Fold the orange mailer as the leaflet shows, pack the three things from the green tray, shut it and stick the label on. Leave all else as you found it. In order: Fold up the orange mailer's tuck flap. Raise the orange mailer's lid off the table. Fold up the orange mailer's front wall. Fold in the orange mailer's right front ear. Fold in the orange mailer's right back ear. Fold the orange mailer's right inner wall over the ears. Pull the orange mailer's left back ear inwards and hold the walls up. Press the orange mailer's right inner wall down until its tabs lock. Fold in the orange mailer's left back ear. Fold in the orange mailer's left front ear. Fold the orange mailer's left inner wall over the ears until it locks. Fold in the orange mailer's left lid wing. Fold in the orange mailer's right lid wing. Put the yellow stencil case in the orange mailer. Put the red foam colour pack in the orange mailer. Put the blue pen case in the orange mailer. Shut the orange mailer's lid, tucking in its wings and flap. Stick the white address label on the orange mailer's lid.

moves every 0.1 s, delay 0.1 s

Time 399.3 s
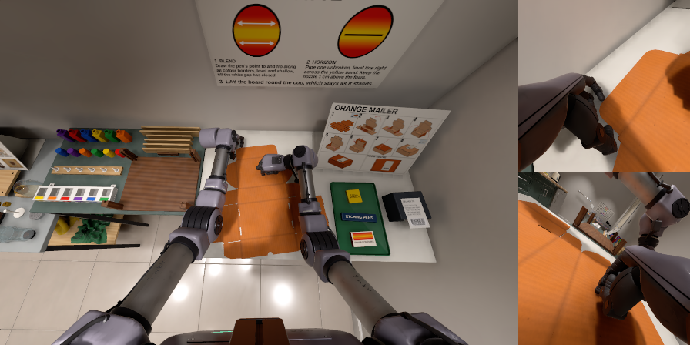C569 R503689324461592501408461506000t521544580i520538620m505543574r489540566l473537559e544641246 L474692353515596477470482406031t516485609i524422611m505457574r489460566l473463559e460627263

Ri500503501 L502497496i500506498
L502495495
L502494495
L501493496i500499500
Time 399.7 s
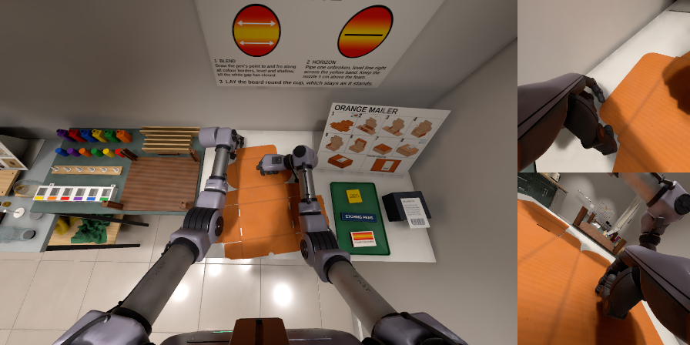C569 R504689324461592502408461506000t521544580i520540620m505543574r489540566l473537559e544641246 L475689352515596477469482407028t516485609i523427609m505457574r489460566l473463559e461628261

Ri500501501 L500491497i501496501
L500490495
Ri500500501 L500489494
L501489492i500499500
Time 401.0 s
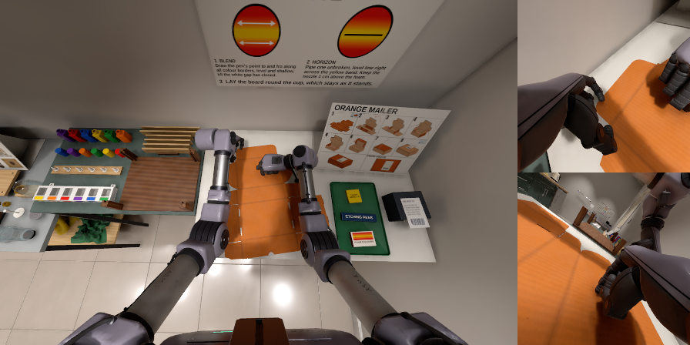C569 R503689324461592501408461506000t521544580i520539621m505543574r489540566l473537559e544641246 L475681344515596477469482407030t516485609i524423610m505457574r489460566l473463559e464633254

hold
L499500500
Ri500502501
hold
Ri500503501
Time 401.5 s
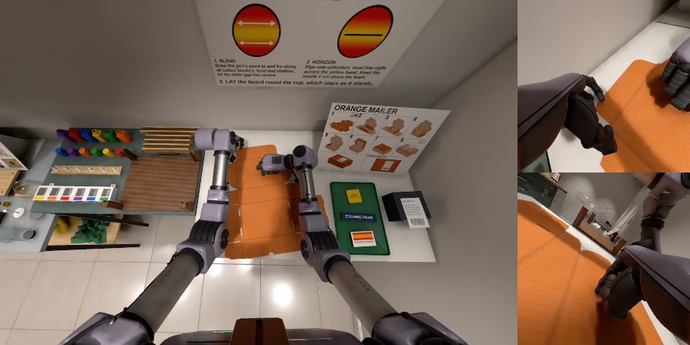C569 R504689324461592501408461506000t521544580i520539621m505543574r489540566l473537559e544641246 L475681344515596476469482407030t516485609i524423610m505457574r489460566l473463559e464633254

hold
Ri500504502 L499500506500499500500
L498499520500497500500
L496504529500496500500
Ri500503501 L496519526
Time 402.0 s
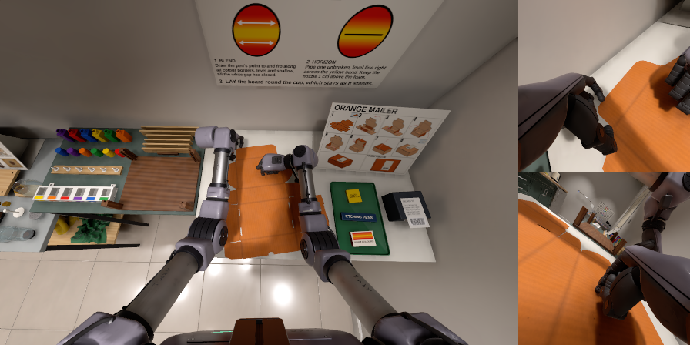C569 R504689324461592502408461506000t521544580i520540621m505543574r489540566l473537559e544641246 L475681350516596477472482406030t516485609i524423610m505457574r489460566l473463559e462629260

Ri500503501 L497527514
Ri500504502 L499518505
Ri500504502
hold
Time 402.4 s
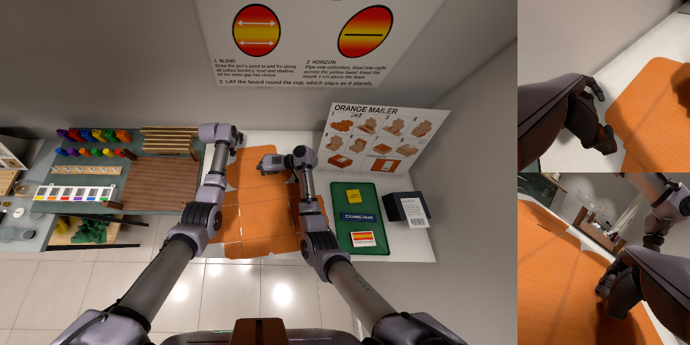C569 R504689324461592502408461506000t521544580i520540621m505543574r489540566l473537559e544641246 L474689356516596476473481406030t516485609i524423610m505457574r489460566l473463559e460625265

hold
hold
hold
L500502499
Ri500503501 L500510498
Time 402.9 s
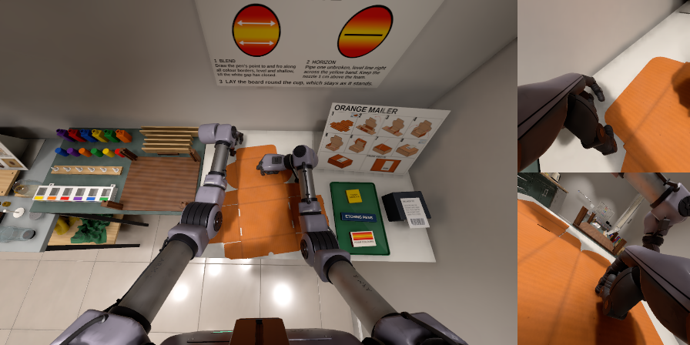C569 R504689324461592502408461506000t521544580i520540621m505543574r489540566l473537559e544641246 L474689356516596477473482405030t516485609i524423610m505457574r489460566l473463559e460625265

L500517497
L499513495
Ri500502501 L499505494
L500504491i500499501
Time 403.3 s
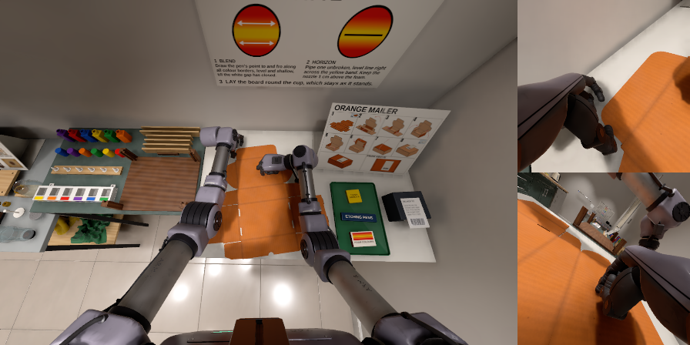C569 R504689324461592501408461506000t521544580i520540621m505543574r489540566l473537559e544641246 L474693355516596478473483405030t516485609i524423609m505457574r489460566l473463559e460626264

L500504491
Ri500501501 L501504491i500499502
Ri500500501 L501504491
L501504490
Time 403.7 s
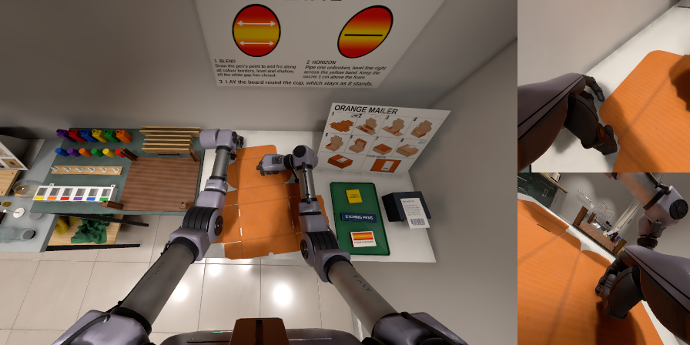C569 R504689324461592501408461506000t521544580i520540620m505543574r489540566l473537559e544641246 L474693353516596478473483405030t516485609i524423609m505457574r489460566l473463559e461628262

Ri500501500 L501505490
Ri500501500 L502506491
L502506492498500500500
Ri500501501 Li500504501
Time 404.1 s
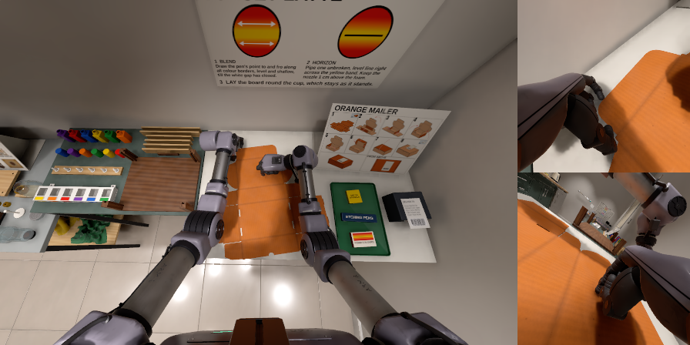C569 R503689324461592501408461506000t521544580i520539620m505544574r489540566l473537559e544641246 L474692352516596479474484405032t516485609i524419610m505457574r489460566l473463559e461630259

hold
Li500505501
R499504499 L501506495i500506501 B499499500
R496504502i500502501 L498506497 B496496500
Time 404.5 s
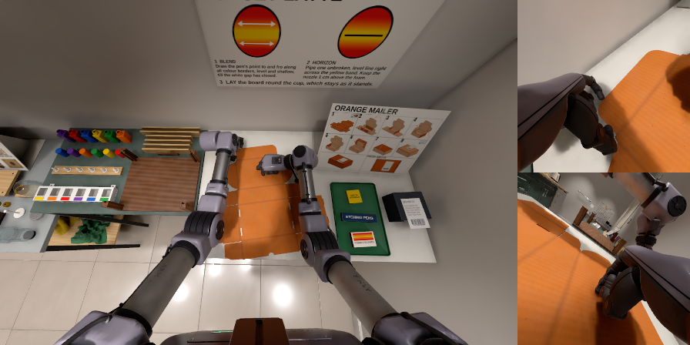C569 R503689324461592501408461506000t521544580i520538621m505543574r489540566l473537559e544641246 L474692352516596479474484405032t516485609i524419610m505457574r489460566l473463559e461630259

R494504504i500503501 L496506499i500507500 B494494500
R493504505 L494507500 B492492500
R492504506i500504502 L493507501i499507500 B491491500
R493504506 L493506501 B491491500
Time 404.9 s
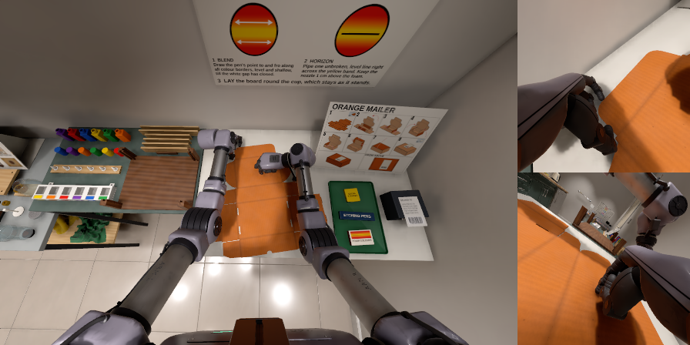C568 R495690327461592501408461506000t521544580i520538620m505544574r489540566l473537559e537640249 L466693354516596479475483405031t516485609i524421610m505457574r489460566l473463559e454628262

R493504505 L494506500i499507500 B492492500
R494504504 L495506499 B493493500
R496504502 L498506496i499507499 B496496500
Ri500503501 L500506495
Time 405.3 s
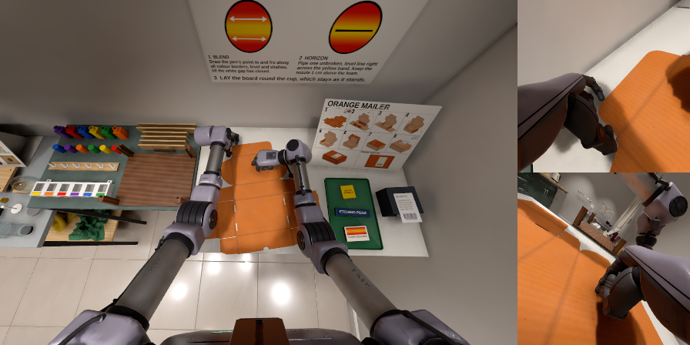C569 R496689325461592501408461505000t521544580i520540621m505543574r489540566l473537559e539637248 L466693353516596479475483405031t516485609i524422610m505457574r489460566l473463559e455625261

hold
Ri500504502
hold
Ri500503502
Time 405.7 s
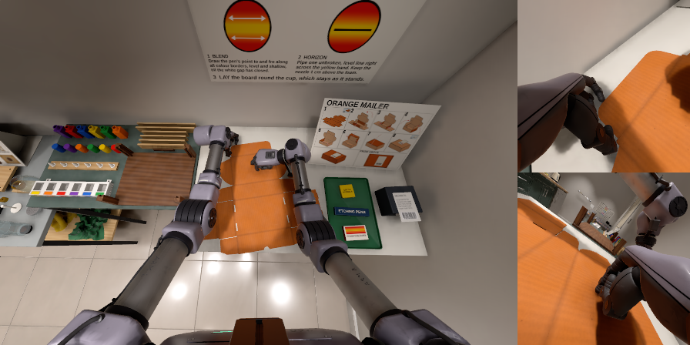C569 R495689326461592501408461506000t521544580i520539621m505543574r489540566l473537559e538636249 L465693353516596479475483405030t516485609i524424609m505457574r489460566l473463559e454624262

L501505494
hold
Ri500504502 Li500504500
Ri500505502
Li500503500
Ri500506502
L501506492
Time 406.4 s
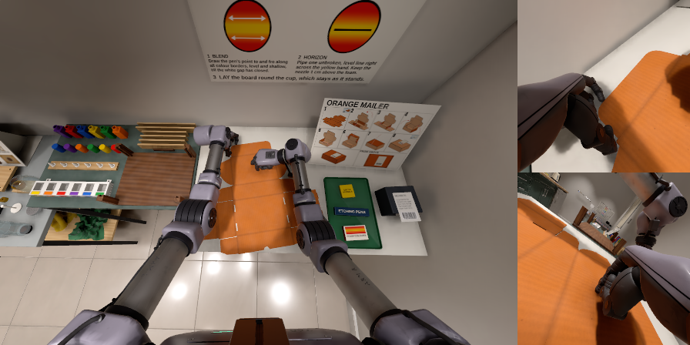C569 R495689326461592501408461506000t521544580i520540621m505543574r489540566l473537559e538636249 L465693353516596479475483405030t516485609i524423609m505457574r489460566l473463559e454624262

L502507491498501500500
L502509490i500503501
L503510489497501500500
Ri500504502
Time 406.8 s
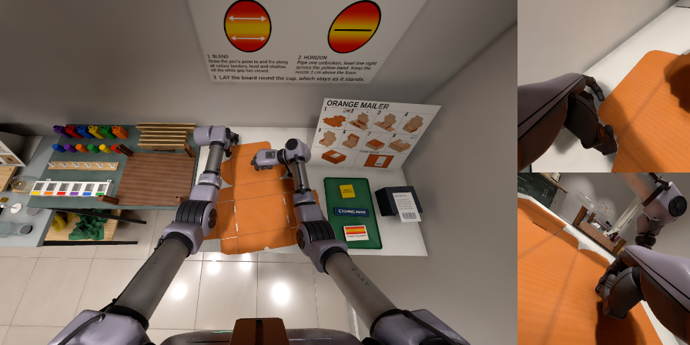C569 R495690326461592501408461505000t521544580i520541621m505544574r489540566l473537559e538636249 L465693353516596479475483405030t516485609i524423609m505457574r489460566l473463559e454625262

hold
Ri500503502
Ri500502501
Ri500501501 L503509489
L503508488
L503506489i500504502
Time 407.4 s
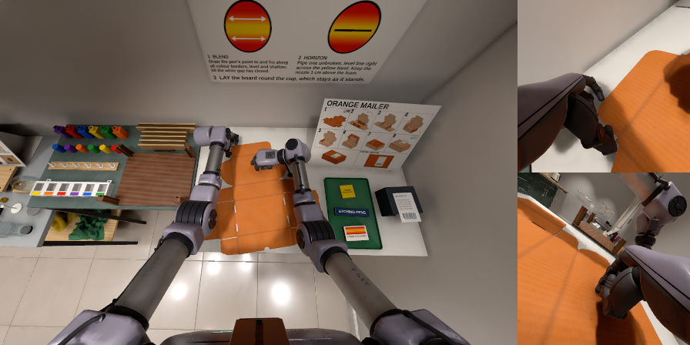C569 R495690326461592501408461505000t521544580i520540621m505543574r489540566l473537559e538636249 L465693353516596479475483405031t516485609i524422609m505457574r489460566l473463559e454625261

L503505490
L503504491
L503504492
Ri500503501 L504503492
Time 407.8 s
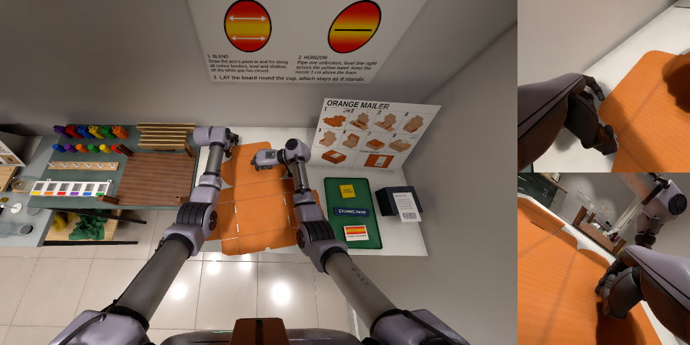C569 R495689326461592501408461505000t521544580i520539621m505543574r489540566l473537559e538636249 L465692352516596478475482405031t516485609i524421611m505457574r489460566l473463559e455626260

L504501492i500507500
Ri500503501 L504499493i500507499
L503496494
L502494494i500506498
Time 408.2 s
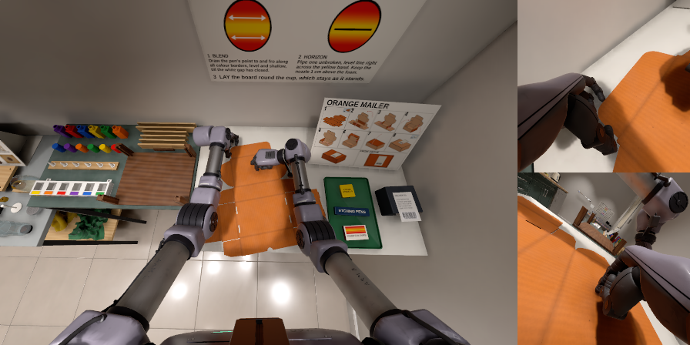C569 R495689326461592501408461506000t521544580i520540621m505543574r489540566l473537559e538636249 L465692350516596477475481405031t516485609i524422612m505457574r489460566l473463559e455627260

L502493493i500506497
Ri500501501 L501490495i500499499
L501489495i501496500
Ri500500501 L501490493
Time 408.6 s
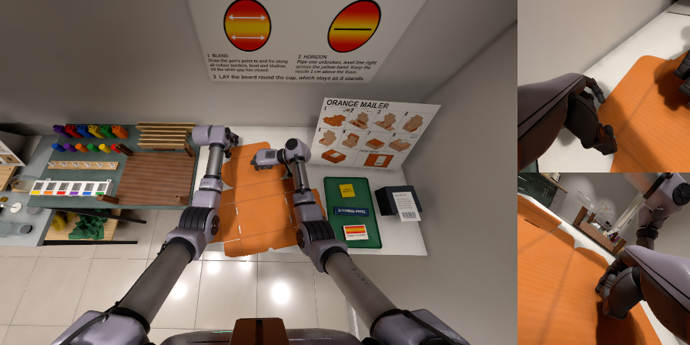C569 R495689326461592501408461506000t521544580i520540621m505543574r489540566l473537559e538636250 L466687348516596476474481405028t516485609i523426609m505457574r489460566l473463559e456629257

Ri500501500 L501490491i500497500
Ri500501500 L501491490
L501494488
L501496489
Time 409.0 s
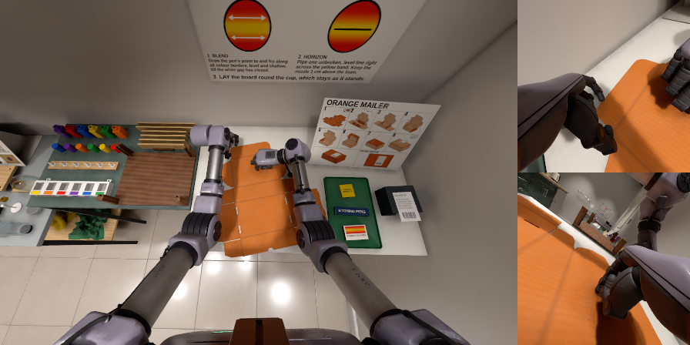C569 R494689326461592501408461506000t521544580i520540621m505543574r489540566l473537559e538636250 L466683344516596476474481405030t516485609i524422609m505457574r489460566l473463559e458632252

L501499493
hold
L500500499
Ri500499500
L499501501
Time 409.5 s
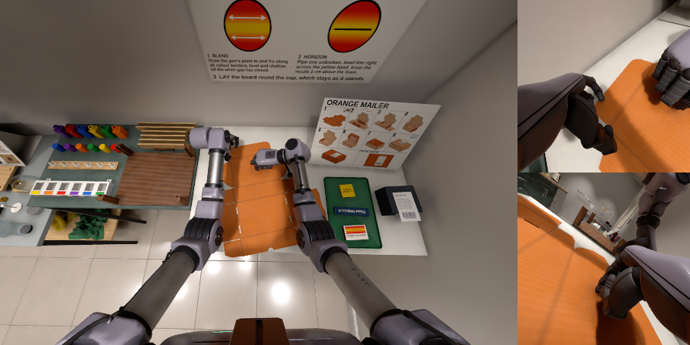C569 R495689326461592501408461506000t521544580i520540621m505543574r489540566l473537559e538636250 L467682342516596476474481405030t516485609i524422609m505457574r489460566l473463559e458633251

L496501512500497500500
L492503523500494500500
L493515523
Ri500501500 L496526515
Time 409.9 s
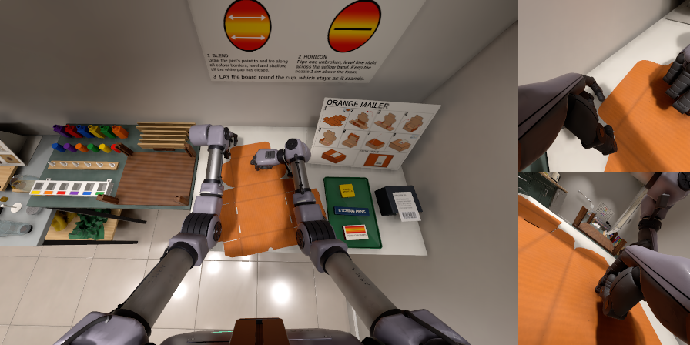C569 R494689326461592501408461506000t521544580i520539621m505543574r489540566l473537559e538636250 L465683347517596477478481404030t516485609i524422609m505457574r489460566l473463559e457630255

L498521506
Ri500502501
hold
hold
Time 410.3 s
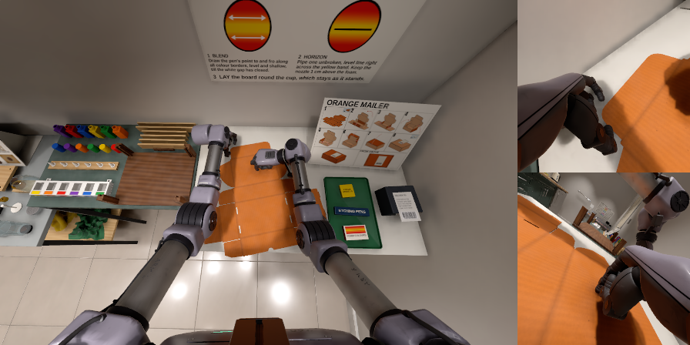C569 R494689326461592501408461506000t521544580i520540621m505543574r489540566l473537559e538636249 L464690351517596477479480404030t516485609i524422609m505457574r489460566l473463559e454626260

Ri500501500
L500502499
L501510498
L501517497
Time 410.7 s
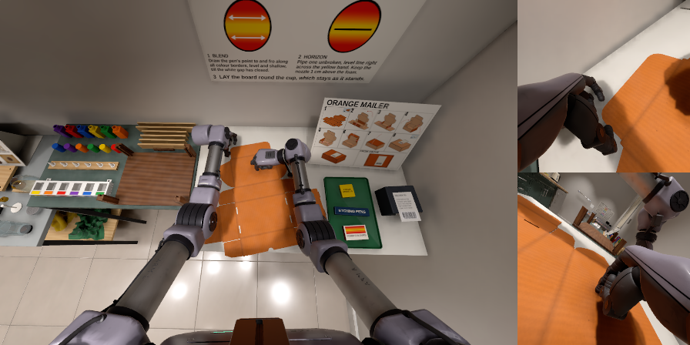C569 R494689326461592501408461506000t521544580i520540621m505543574r489540566l473537559e538636249 L464691351517596477479481404030t516485609i524422609m505457574r489460566l473463559e454626260

L501513495
Ri500499500 L500508491i500498502
L500508489i500497503
Ri500499500 L501508488
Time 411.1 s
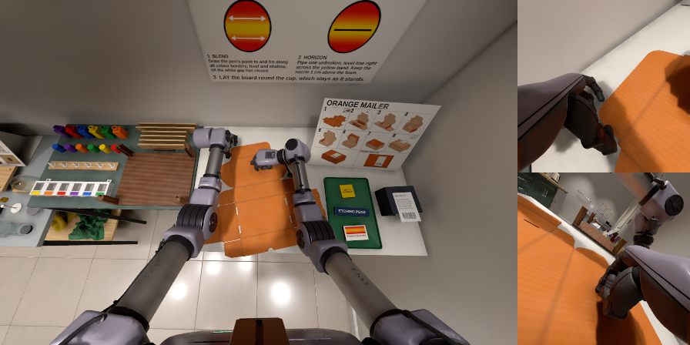C569 R494690326461592501408461506000t521544580i520540621m505543574r489540566l473537559e538636249 L464693351518596479479483404030t516485609i524423607m505457574r489460566l473463559e455627259

L502508487i500499504
L502508487
L503509486
Ri500501500 L503510485
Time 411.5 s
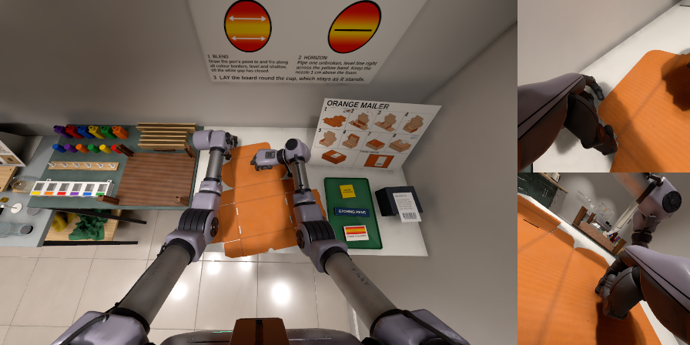C569 R494689326461592501408461506000t521544580i520539621m505543574r489540566l473537559e538636249 L464693349518596480480483404032t516485609i524420609m505457574r489460566l473463559e455630255

Li500503503
Ri500502501 L504511488i500505503
Li499506503
Li499507502
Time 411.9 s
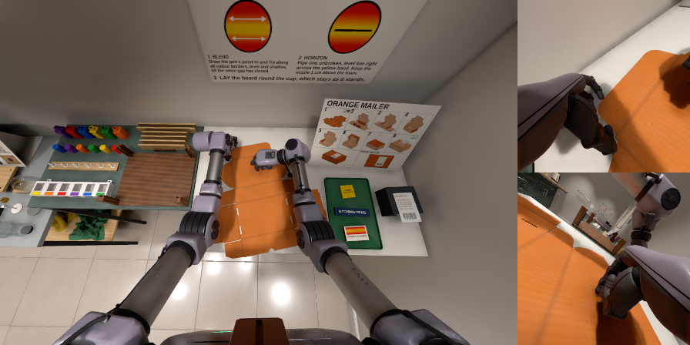C569 R494690326461592501408461506000t521544580i520539620m505543574r489540566l473537559e538636249 L464693348518596480480484403032t516485609i524418610m505457574r489460566l473463559e456631254

Li499507502
L504511488i499508501
L504509488
L503507488i499507501
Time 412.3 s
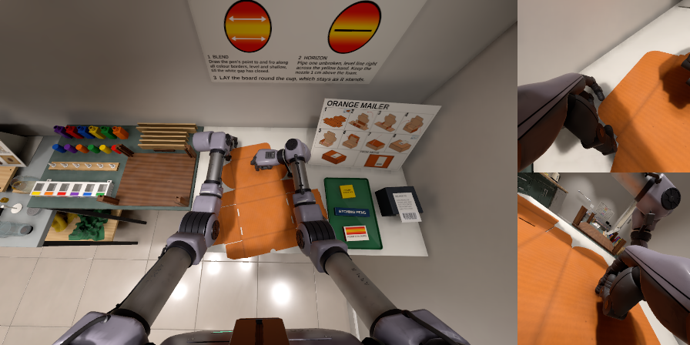C569 R494690326461592501408461506000t521544580i520539620m505543574r489540566l473537559e538636249 L465693348518596480480484403031t516485609i524421610m505457574r489460566l473463559e456631254

Ri500502501 L503506489
L502505491
L502504492i500507500
L502503493i499507499
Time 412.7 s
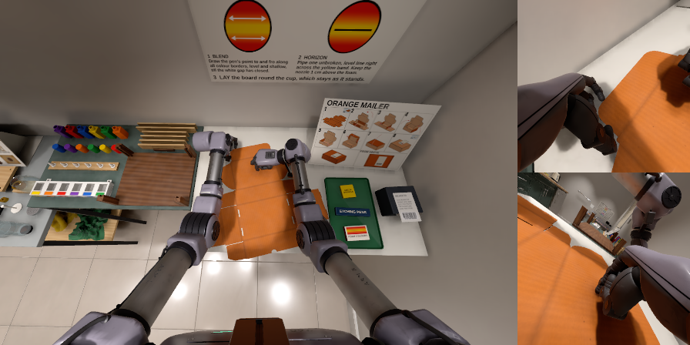C569 R494689326461592501408461506000t521544580i520539620m505543574r489540566l473537559e538636249 L465692347518596479480483404031t516485609i524421612m505457574r489460566l473463559e456631254

Ri500503501 L503501493i499508498
L502498493
L502495494i500507498
L502493494i500506497
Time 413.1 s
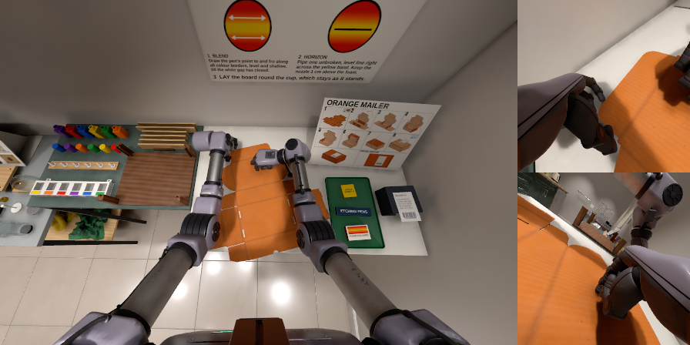C569 R495689326461592501408461506000t521544580i520539620m505543574r489540566l473537559e538636249 L465691346517596478480481404030t516485609i524423611m505457574r489460566l473463559e456632254

Ri500501501 L503492493
L503490493i500503498
Ri500499500 L501488494500500500500i500496501
L501489492i501495501
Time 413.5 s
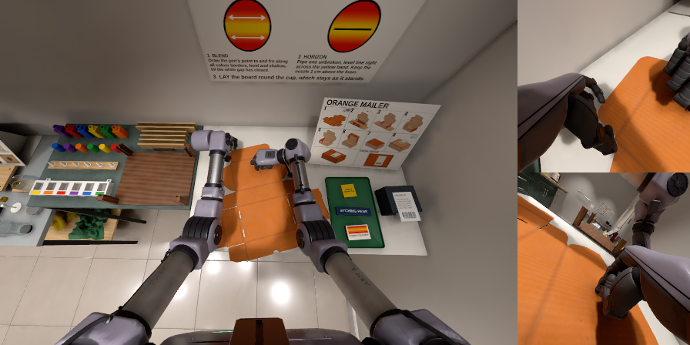C569 R495689326461592501408461506000t521544580i520540621m505543574r489540566l473537559e538636250 L466687344517596477479481404028t516485609i523428609m505457574r489460566l473463559e457633252

L501491490
L501493490i500498500
L502495489
L502497491
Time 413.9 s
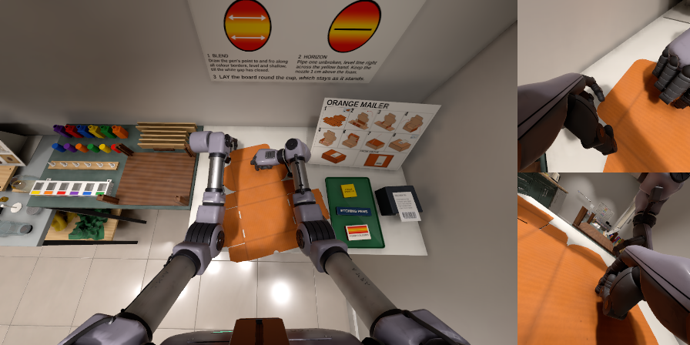C569 R494689326461592501408461506000t521544580i520539621m505543574r489540566l473537559e538636250 L466683339517596477479481404030t516485609i524423609m505457574r489460566l473463559e460636247

L501499495
Ri500501500 L500500498
hold
hold
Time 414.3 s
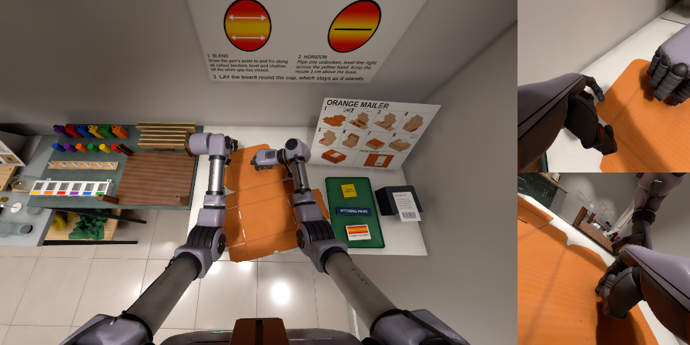C569 R494689326461592501408461506000t521544580i520539621m505543574r489540566l473537559e538636250 L466683338517596477479481404030t516485609i524423609m505457574r489460566l473463559e460636246

L496501512500497500500
Ri500499500 L492503523500495500500
L492515522
L495526513
